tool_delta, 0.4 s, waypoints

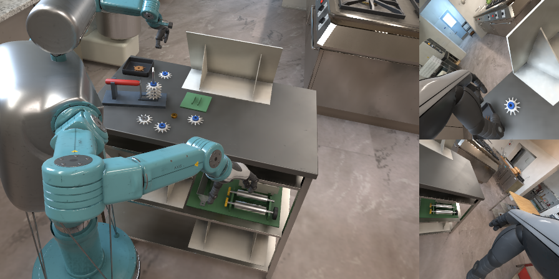R 117 708 601, 0 100 0, 88 0 47, 96, tips 15 -12 123, 21 106 124, 4 106 125. L -148 722 1449, -1 100 -3, -24 -3 -97, 34, tips 15 -13 109, 15 -80 110, 6 -44 75. Base. Camera 904, 6 66 75, 100 -9 0

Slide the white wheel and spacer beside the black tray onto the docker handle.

R500500500 L495451634504498500500i500500500m500500500 B500500500
